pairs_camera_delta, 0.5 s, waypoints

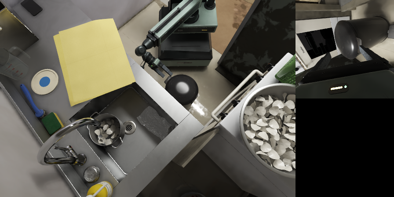R 138 -173 1309, 74 60 31, -37 -2 93, 110. Camera 1643, -8 -30 -95

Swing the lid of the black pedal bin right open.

position x=+4 y=+15 z=+48 rotation rx=-0.6 ry=+0.6 rz=-0.2
